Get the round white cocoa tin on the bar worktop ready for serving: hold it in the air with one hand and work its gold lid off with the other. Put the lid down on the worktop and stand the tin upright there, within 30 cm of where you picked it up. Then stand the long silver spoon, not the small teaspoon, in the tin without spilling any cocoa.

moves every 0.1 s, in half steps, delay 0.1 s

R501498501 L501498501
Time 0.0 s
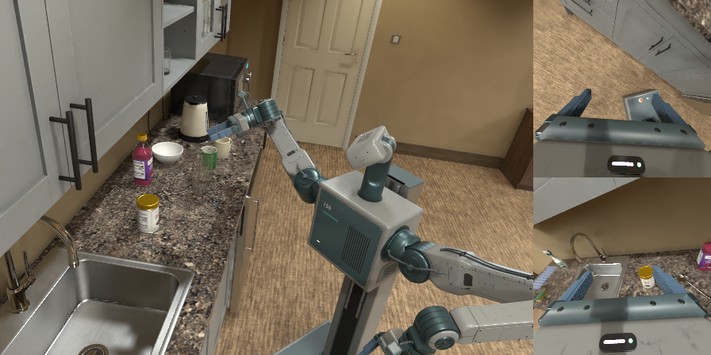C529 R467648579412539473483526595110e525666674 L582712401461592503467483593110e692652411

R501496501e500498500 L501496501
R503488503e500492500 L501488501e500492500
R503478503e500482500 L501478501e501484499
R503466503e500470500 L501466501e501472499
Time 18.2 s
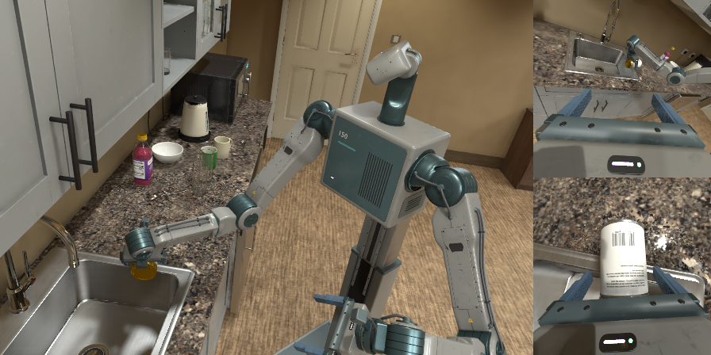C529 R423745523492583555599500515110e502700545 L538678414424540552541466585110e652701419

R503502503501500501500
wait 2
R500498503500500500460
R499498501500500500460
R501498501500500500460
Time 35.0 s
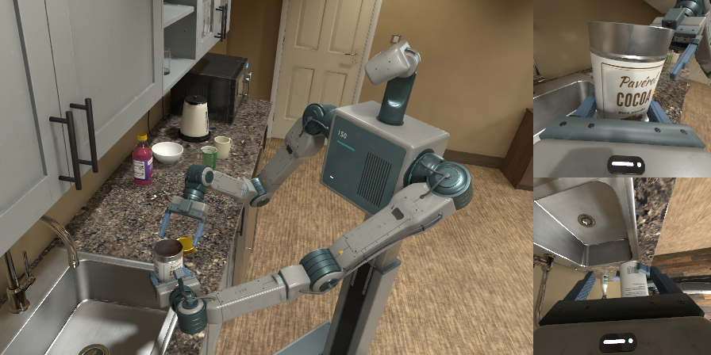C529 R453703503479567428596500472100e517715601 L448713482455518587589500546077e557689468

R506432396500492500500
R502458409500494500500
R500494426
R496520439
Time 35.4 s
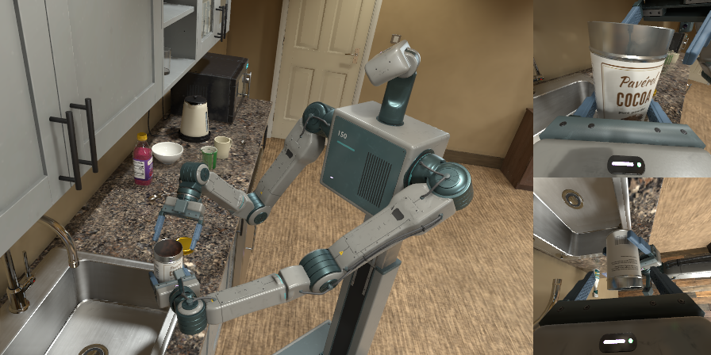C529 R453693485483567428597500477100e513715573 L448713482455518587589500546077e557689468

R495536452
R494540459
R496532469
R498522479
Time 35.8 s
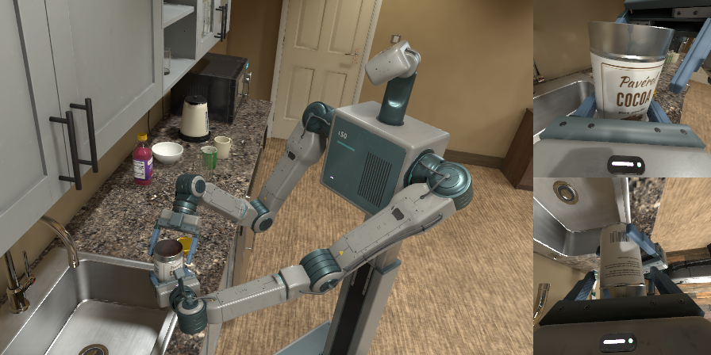C529 R451699476484567428597500478100e517715562 L448713482455518587589500546077e557689468

R501508490
R503502497
hold
hold
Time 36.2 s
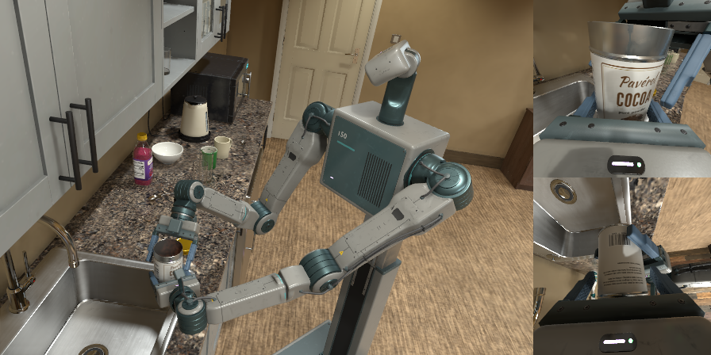C529 R451701474483567427597500477100e519715560 L448713482455518587589500546077e557689468

R503496500500498500460
R504496498500498500460
R503496500501500501460
hold
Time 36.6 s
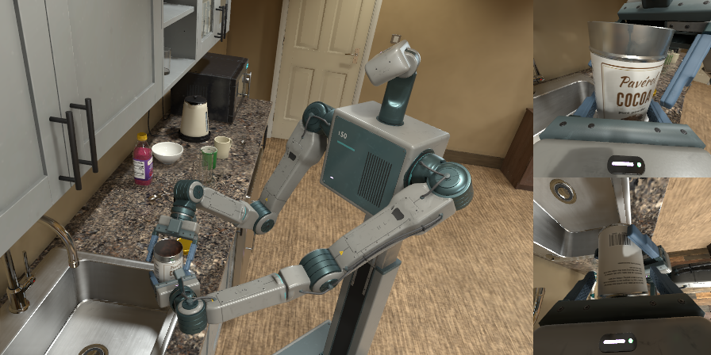C529 R451701474484567427598500478094e519715560 L448713482455518587589500546077e557689468

R504496501500500500460
R506496500500500500490
R506496500500500500490 L504494501500500500533
R506498500500500500490
hold
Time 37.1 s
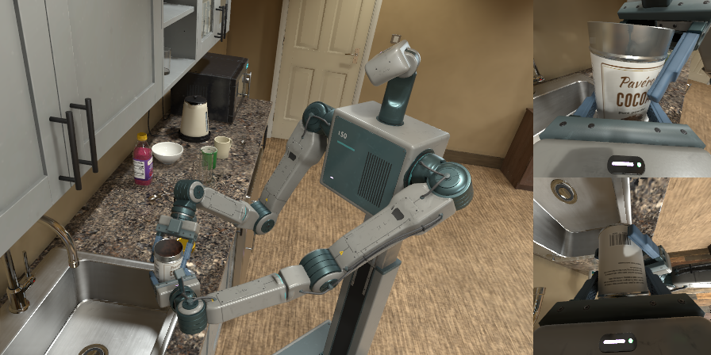C529 R451701474483567428597500478076e519715560 L448713482455518588589501546077e557689468

hold
R503494500
hold
R501494501 L506498500
R499494510 L508498494
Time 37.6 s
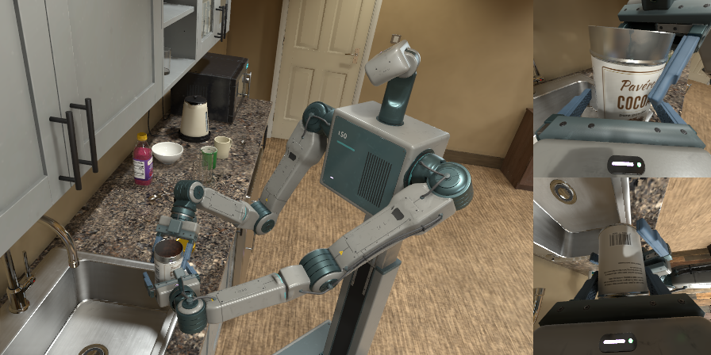C529 R451701474484567428598500478076e519715560 L448712482455518588589500546110e557689468

R492494520 L512498484
R482494540499502501500 L521496468
R473496559499504501500 L529496453
R462502579500508500500 L536496440
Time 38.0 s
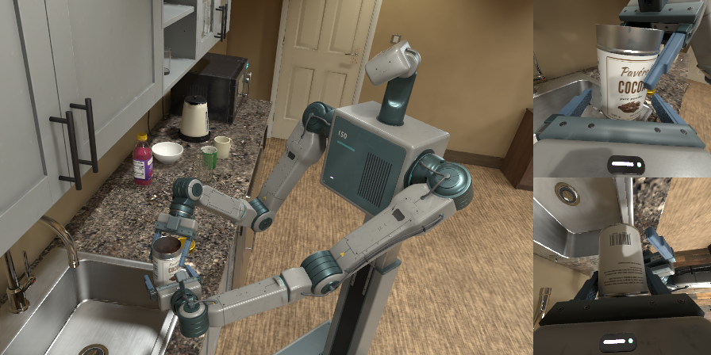C529 R448701478483567428597500477076e517715564 L450713478455518588589500546110e558689467

R454510594500512500500 L540496433
R450520601500520500500 L541496429
R446528606500524500500 L542496427
R448532607500528500500 L540496430
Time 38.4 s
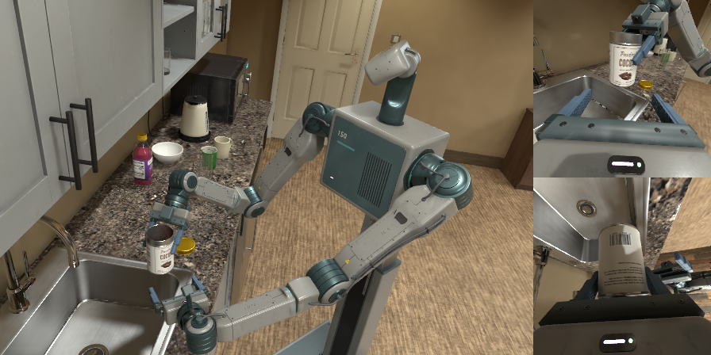C529 R440704495477567429595500469076e511714582 L456713467455518587589500546110e561692461

R448532607501530501500 L537496439
R446532608500532503500 L528496452
R445534610500532503500 L520496469
R444534611500532500500 L512496484
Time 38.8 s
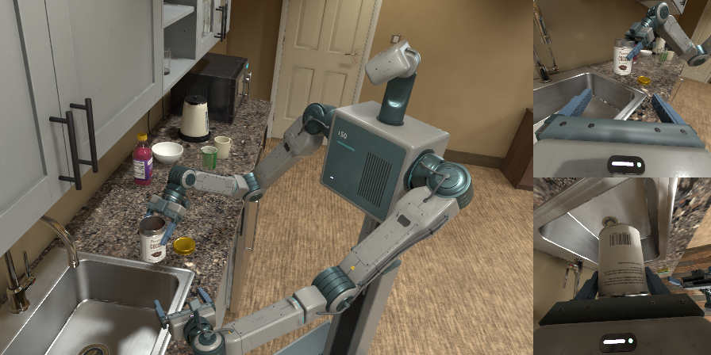C529 R430710513464567435588500452076e510711604 L461712457455518588589500546110e565692454

R444534611500532500500
R445534613500530500500
R445536613500530500500
R447534611500528500500
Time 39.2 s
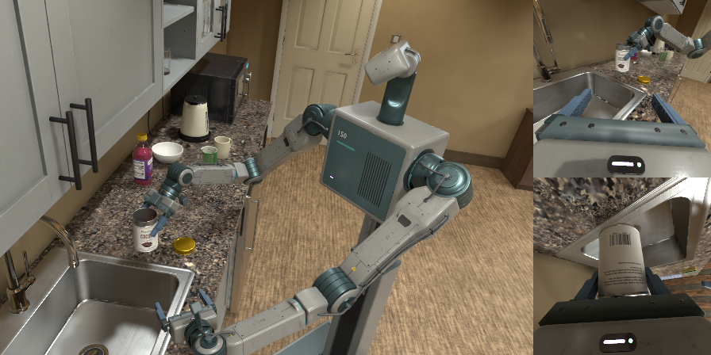C529 R420717533453567442578500437076e510704622 L462712455455518587589500546110e565692453

R447534611500528500500
R449534608501526501500
R453536601501522501500
R462538582501518501500
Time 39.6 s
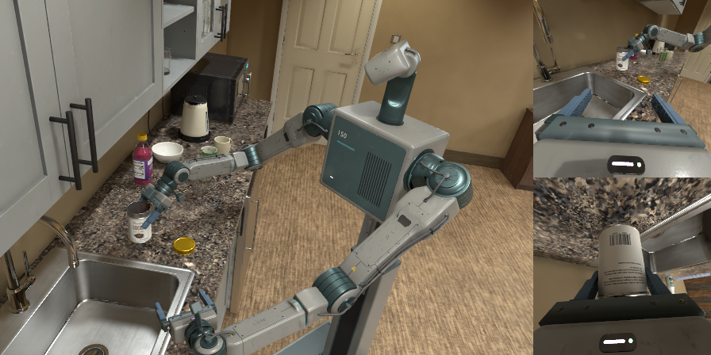C529 R410724552444567451566500425076e510695636 L462712455455518588589500546110e565692453

R473538562500512500500
R486536536500508500500
R495534517
R502526504
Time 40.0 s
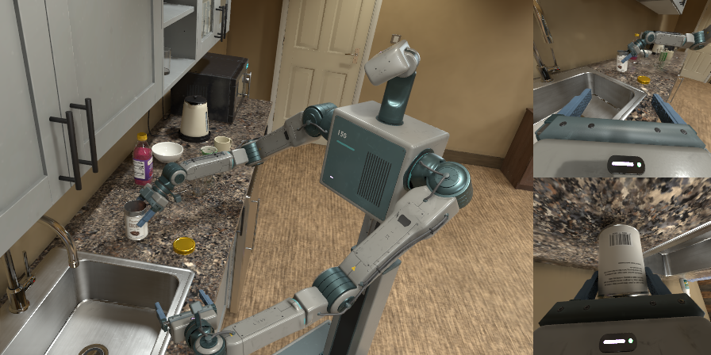C529 R405732562441567455561500421076e511692640 L462712456455518588589500546110e565692453

R504516501
R504504498
hold
hold
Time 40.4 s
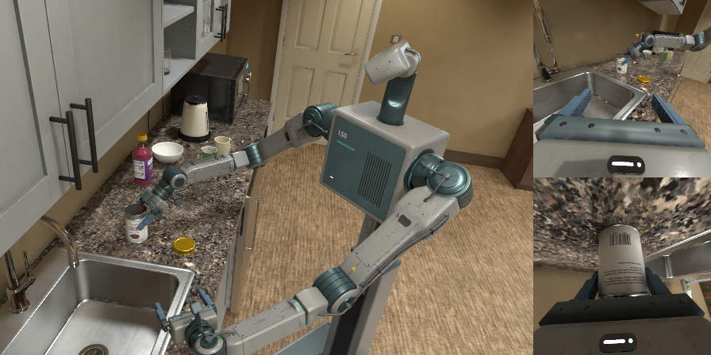C529 R405735563441567455560500420076e512694639 L462712455455518588589500546110e565692453

hold
R503500500
hold
hold
R503500500500500500534
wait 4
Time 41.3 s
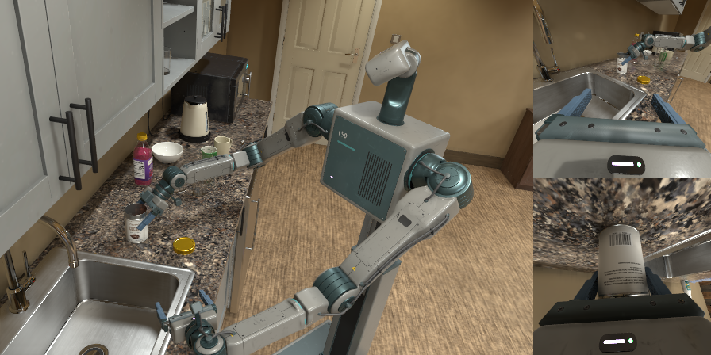C529 R405735563441567455560500420079e512694639 L462712455455518588589500546110e565692453

hold
hold
hold
R507492504
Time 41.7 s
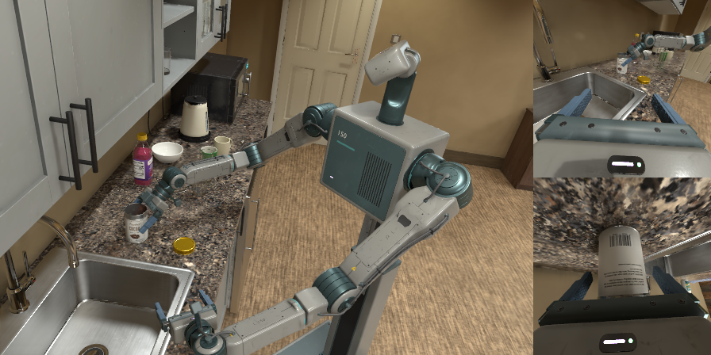C529 R405735563441567455560500420110e512694639 L462712455455518588589500546110e565692453

R512486508
R523474516
R535458527
R547452541503500497500
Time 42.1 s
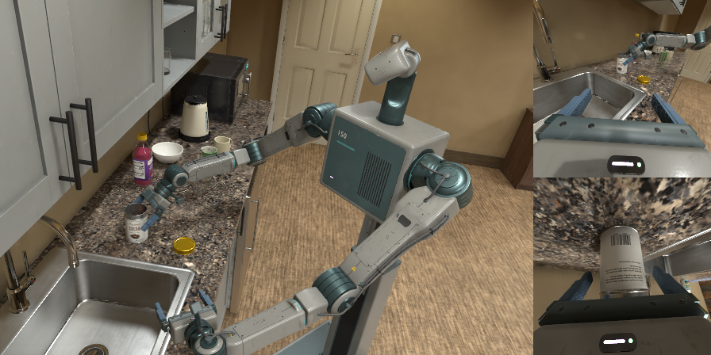C529 R407733564441567455560500420110e513692642 L462712455455518588589500546110e565692453

R555452553507500493500
R554466563511500485500
R548484572516500477500
R540502578521500471500
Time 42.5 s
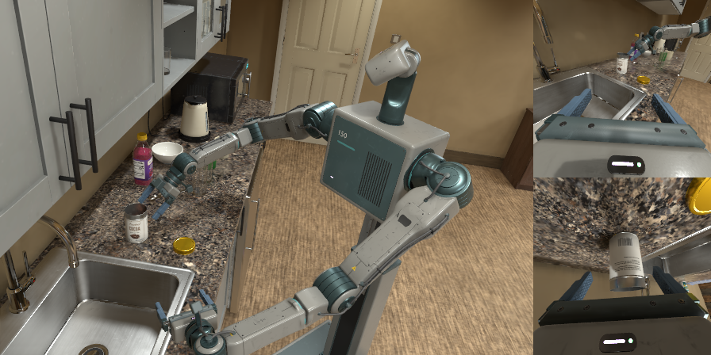C529 R415726574444572458560500420110e512674657 L462712456455518588589501546110e565692453

R532512581525500466500
R527516582527500465460
R526516584527500465460
R526514584527500465460
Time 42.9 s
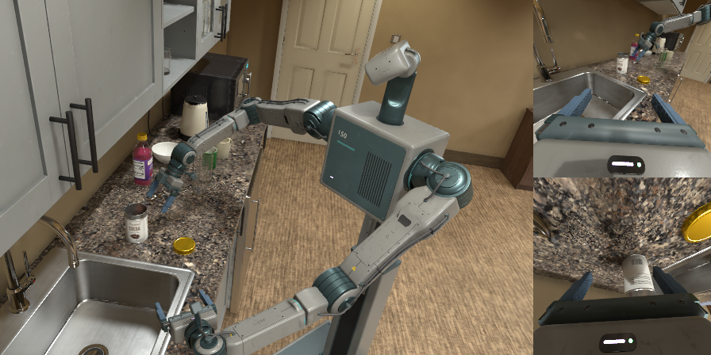C529 R420729588460586470560500420110e507655663 L462712455455518588589500546110e565692453

R525514582527500465460
R523512581527500465463
R519512583527500465500
R519510586528500463500
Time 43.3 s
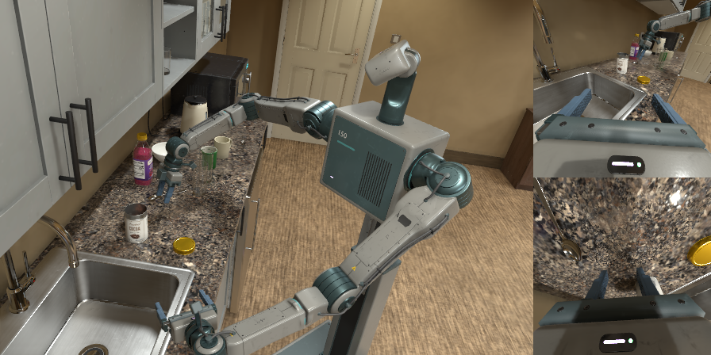C529 R424732602479597484560500420050e505650663 L462712455455518588589500546110e565692453

R521510587528500463500
R522508591527500465500
R522508594527500465500
R524506601527500465500
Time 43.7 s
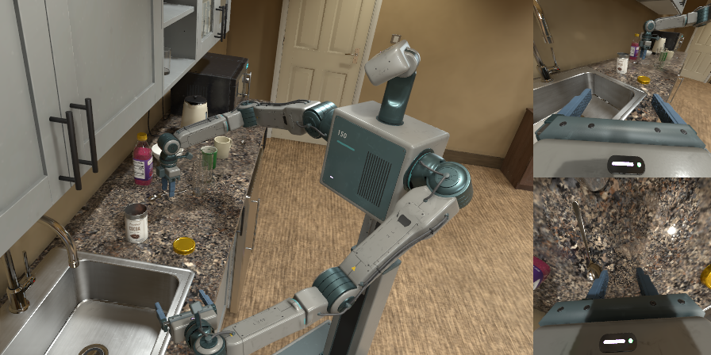C529 R427734617501600500560500420050e504658660 L462712455455518588589500546110e565692453

R526506605527500465500
R528504605527500468500
R528504599526500469500
R526502584523500475500
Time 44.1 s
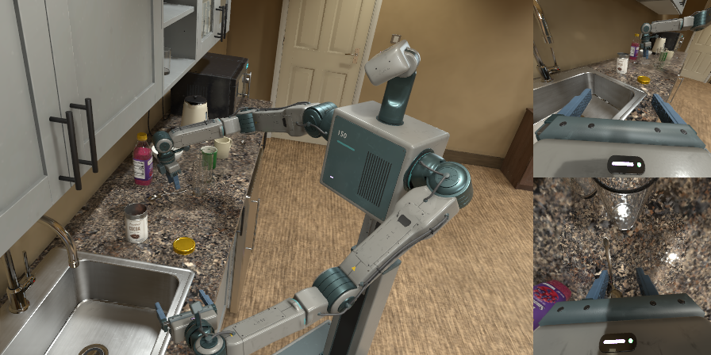C529 R431736635522596515560499420050e503664656 L462712455455518587589500546110e565692453

R520500564516500482500
R514500540509500490500
hold
hold
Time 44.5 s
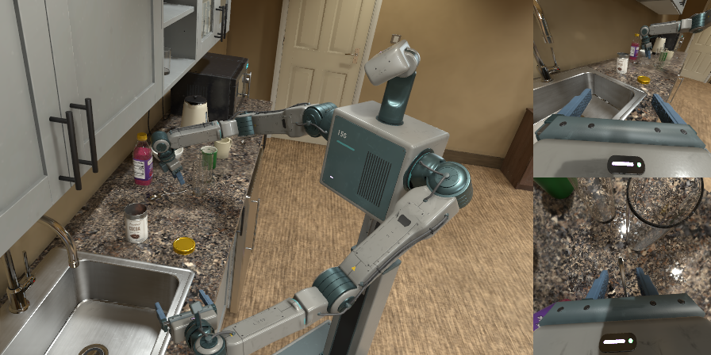C529 R433736646532592523560499420050e503667654 L462712455455518587589500546110e565692453

hold
hold
R504508501501498501500
R504522501501496501500
R507540501500492500500
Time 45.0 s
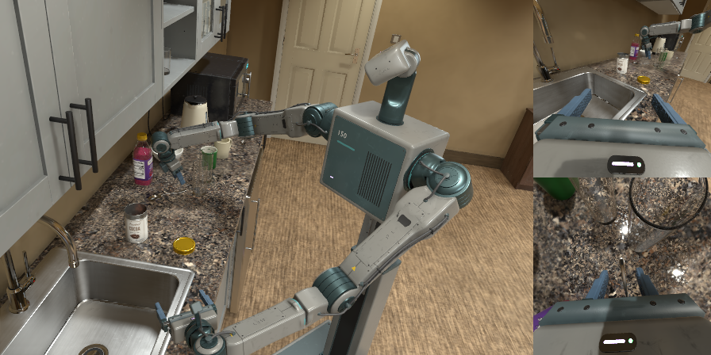C529 R433737646532592524560500420050e503668654 L462712455455518588589500546110e565692453

R507552501500492500500
R506552500500492500500
R503546500
R503532500
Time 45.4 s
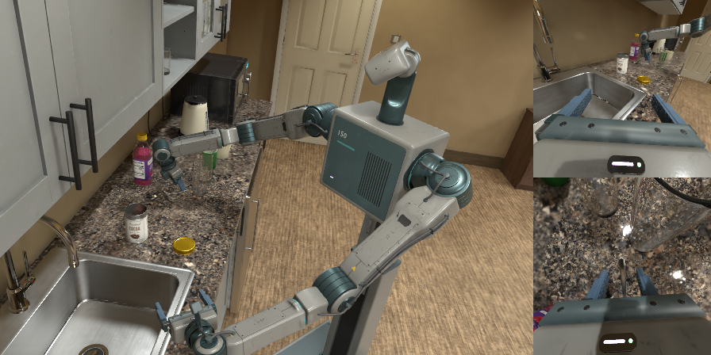C529 R434746647531591526564500423050e504674651 L462712455455518587589500546110e565692453

R503520500
R503508500
hold
hold
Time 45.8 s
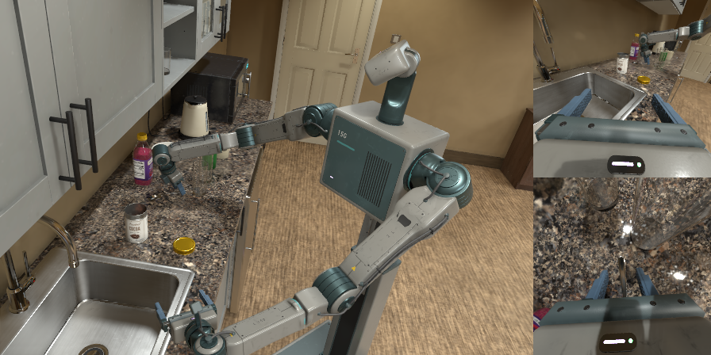C529 R434750647531591526564500423050e504678648 L462712455455518588589500546110e565692453

hold
R504496498500500500460
R504496498500500500460
R503496500500500500460
hold
R504496501
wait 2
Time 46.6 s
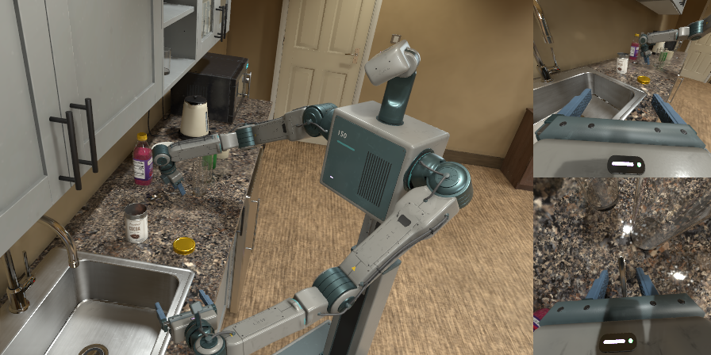C529 R434751647531591526564500423050e504678648 L462712455455518588589500546110e565692453

hold
R503496500500500500467
hold
hold
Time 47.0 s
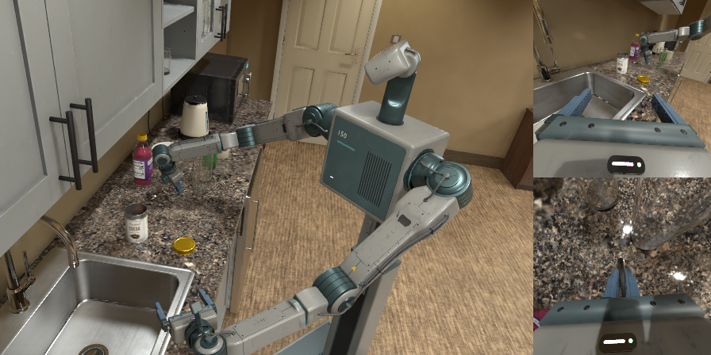C529 R434751647531591526564500423011e504678648 L462712455455518588589500546110e565692453

hold
hold
R503486500
R503476500
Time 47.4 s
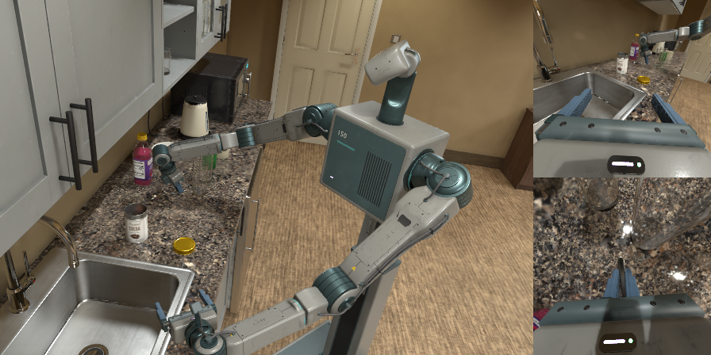C529 R434751647531591526564500423010e504678648 L462712455455518588589500546110e565692453

R497458500503496500500
R492444500507490501500
R477432498514482499500
R467428497520472499500
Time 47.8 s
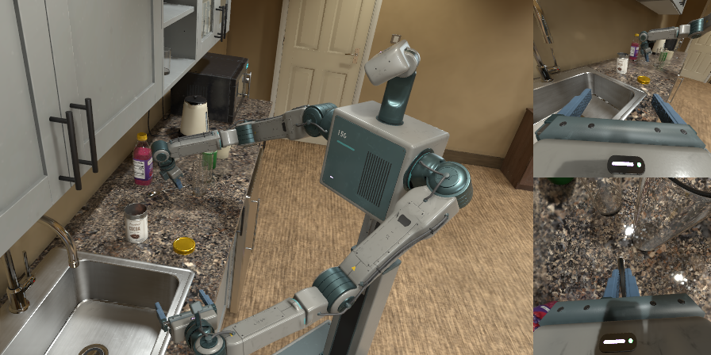C529 R433744647530591529567502426010e503675649 L462712456455518588589500546110e565692453

R457432493524464498500
R450434489528460499500
R447432487533458500500
R448428480536458503500
